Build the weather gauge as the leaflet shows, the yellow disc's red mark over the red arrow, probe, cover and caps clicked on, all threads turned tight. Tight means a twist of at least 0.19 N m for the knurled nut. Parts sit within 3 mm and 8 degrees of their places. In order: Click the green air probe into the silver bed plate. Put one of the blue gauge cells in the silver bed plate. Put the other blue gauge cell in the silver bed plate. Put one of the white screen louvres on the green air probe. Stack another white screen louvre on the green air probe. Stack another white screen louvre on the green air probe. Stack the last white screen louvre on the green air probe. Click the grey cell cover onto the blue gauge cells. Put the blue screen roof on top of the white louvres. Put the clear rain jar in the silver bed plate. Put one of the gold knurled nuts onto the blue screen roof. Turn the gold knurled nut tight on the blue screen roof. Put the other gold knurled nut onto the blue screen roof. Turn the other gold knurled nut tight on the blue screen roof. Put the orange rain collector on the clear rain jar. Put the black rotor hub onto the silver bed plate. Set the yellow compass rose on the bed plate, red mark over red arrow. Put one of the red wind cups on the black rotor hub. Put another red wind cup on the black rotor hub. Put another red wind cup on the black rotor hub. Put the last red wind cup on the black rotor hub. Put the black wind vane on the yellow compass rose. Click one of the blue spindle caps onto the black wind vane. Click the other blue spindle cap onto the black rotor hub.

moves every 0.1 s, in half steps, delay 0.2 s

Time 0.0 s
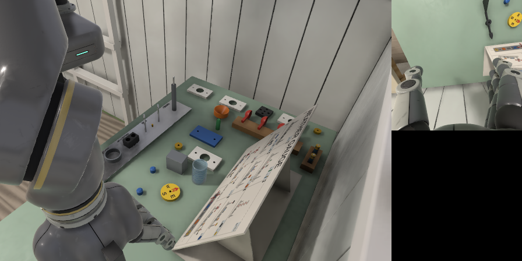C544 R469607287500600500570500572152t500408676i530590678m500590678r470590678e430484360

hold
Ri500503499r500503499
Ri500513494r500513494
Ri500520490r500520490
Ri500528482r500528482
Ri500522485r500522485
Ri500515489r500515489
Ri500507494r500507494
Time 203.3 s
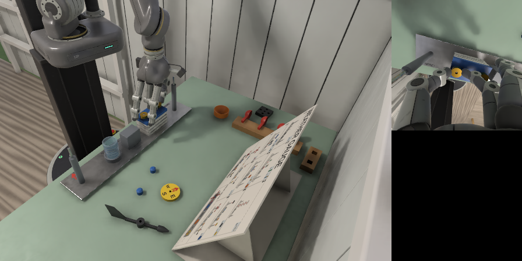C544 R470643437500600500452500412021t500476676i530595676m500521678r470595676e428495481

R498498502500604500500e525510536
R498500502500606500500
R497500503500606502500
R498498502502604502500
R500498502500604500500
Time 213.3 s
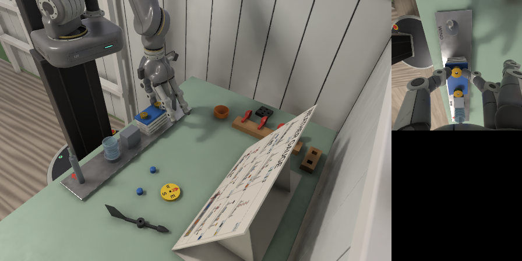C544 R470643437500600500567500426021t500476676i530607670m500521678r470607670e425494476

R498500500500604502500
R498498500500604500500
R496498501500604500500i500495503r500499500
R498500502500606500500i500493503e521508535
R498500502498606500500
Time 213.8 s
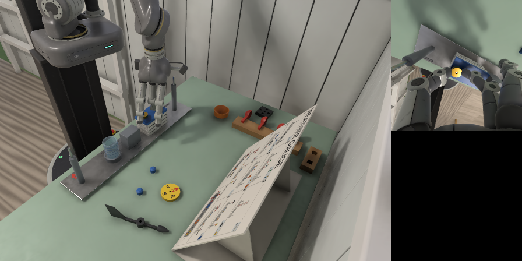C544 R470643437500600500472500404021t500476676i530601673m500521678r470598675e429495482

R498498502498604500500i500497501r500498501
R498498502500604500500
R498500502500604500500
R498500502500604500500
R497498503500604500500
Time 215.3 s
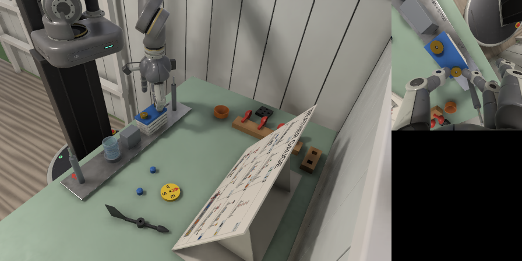C544 R470642437500600500465500594025t500473676i530595676m500522678r470596676e452514515

R500500500500394500500i500505497m500503500r500505497
R498500498500396500500t500500499i500516491r500516491e458456440
R498498498500396500500i500520488r500520487
R500498500502396500500i500519488r500516490
R500500500500396500500i500514490r500514490
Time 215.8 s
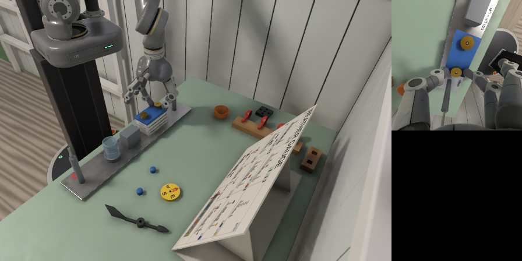C544 R469643437500600500403500525032t500471676i530604671m500526678r470605671e443504502

R500500498500396500500r500509493
R500498500502396500500i500506495r500506495
R500498500502396500500i500504497r500503497
R500500498500396500500r500503498
R500500498500396498500i500501499
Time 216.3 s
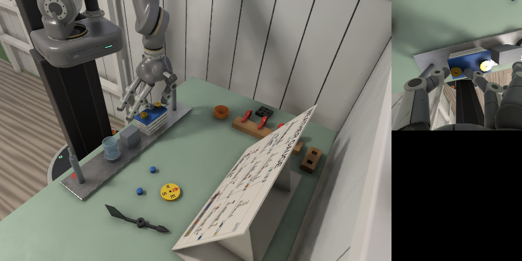C544 R469642437499600500429500430031t500472676i530622659m500526678r470622659e434498490

R500500500502396500500
R500498500500396500500
R502500500500398500500
R500500500502398500500
R500500500502396500500
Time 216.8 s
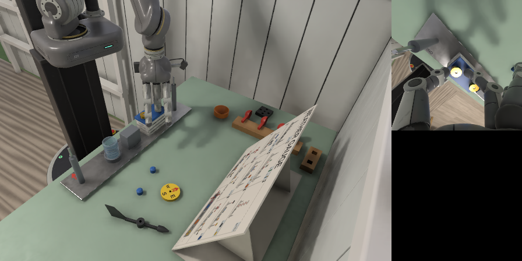C544 R470642437500600500523500403031t500472676i530624657m500526678r470625657e428495481

R500500500500396500500
R500500502500396500500
R500500502500398500500t500503500m500497500
R500500500502416500500t500504500m500495500
R500498500502440500500t500504500m500495500
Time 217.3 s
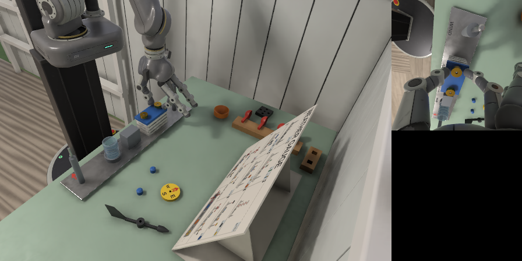C544 R470643437500600500595500469031t500472676i530624657m500526678r470625657e424494474

R500500500500468500500t500504500m500495500
R500500500500490500500t500499500m500495500
Rt500503499i500499501m500494498r500498501
Rt500508497i500494505m500487495r500494505
R500500500500504500500t500512496i500493506m500483493r500493506
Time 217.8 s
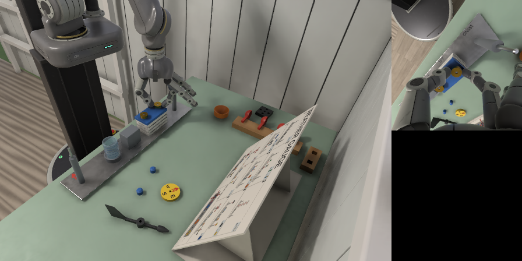C544 R470642437500600500600500508024t500474676i530624657m500522679r470625657e422494471

R498500500500528500500i500492506r500492506e506500511
R498500500500558500500t500512496i500492506m500483493r500492506
R500498500500582500500i500492506r500492506
R498498498500598500500i500492505r500492505
R498500498500604500500i500492505r500492505
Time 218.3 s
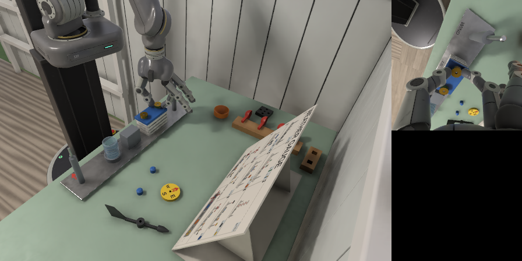C544 R470643437500600500597501477021t500476675i530615665m500521678r470614665e423494473

R498500500500604500500i500492505r500492505
R498498500500604500500i500492505r500492505
R498498500500604500500i500492505r500492505
R498500500500604500500i500492504r500494503e518504530
R498500500500604500500
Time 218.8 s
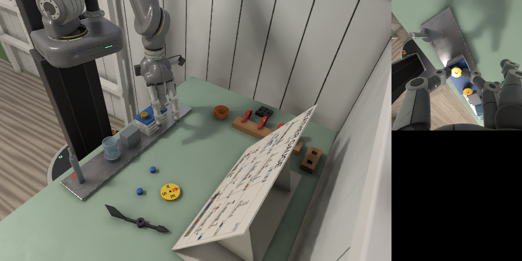C544 R470643437500600501532501405021t500476675i530603672m500520678r470602673e427495478

R498498500500604500500
R498498500500604500500i500497501r500498501
R498500502500604502500
R498500502500604502500
R498498502500604500500
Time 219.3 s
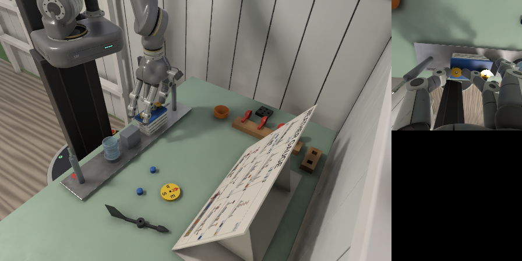C544 R469643437501600501436501423021t500476675i530595676m500520678r470597676e432497486

R498498502500604500500
R500500502500604500500
R500500502500604502500
R500498502500604502500e535528555
R500498502500604500500
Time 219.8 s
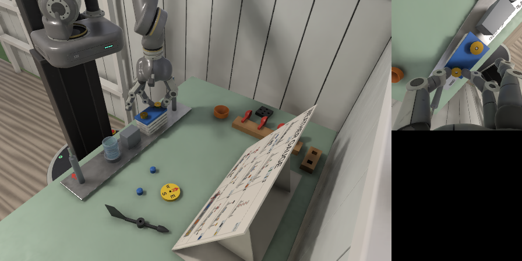C544 R469643437501600500401501515021t500476675i530594676m500520678r470596676e438500496

R500500502500602500500
R500500502500600500500t500509497m500486495r500499500
R500498502500584502500t500503499m500495498
R500498500500558502500t500499500m500501500r500501500
R500500500500506500500t500498500m500502500r500501500
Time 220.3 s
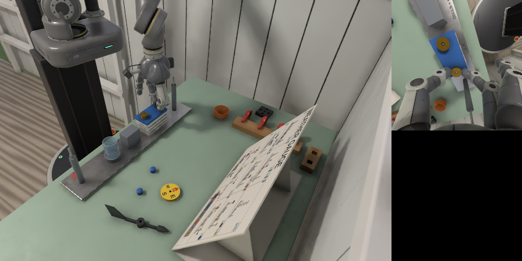C544 R469643437501600500458501591021t500475675i530594676m500520678r470595676e448510510

R500500500502454500500t500497500m500503500
R498500500502420500500
R500500498500402500500
R500498500500394500500i500514493m500503500r500513493
R500498500500394500500i500520489r500517490
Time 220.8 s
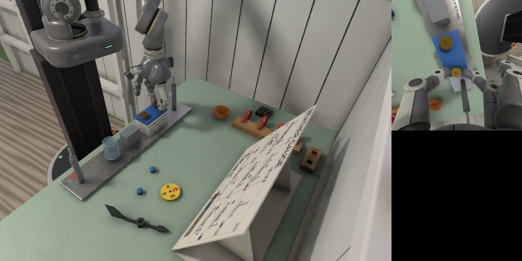C544 R469643437500600500435500576028t500472676i530594676m500524678r470596676e448509509

R498500498500396500500i500522487r500516490
R498500498500396500500i500516489r500514490
R500498498500398498500i500511491r500513490
R500498500500398498500i500507494r500510492
R500500500500396500500r500506495
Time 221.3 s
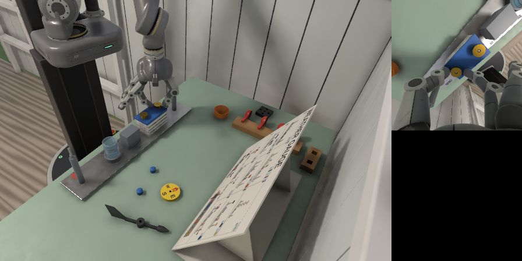C544 R469643437500600500402500483031t500472676i530618662m500526678r470616664e439500496

R500500500500396500500i500503498
R500500498500396500500
R500498500500396500500
R502498500500398500500
R502500500500398500500
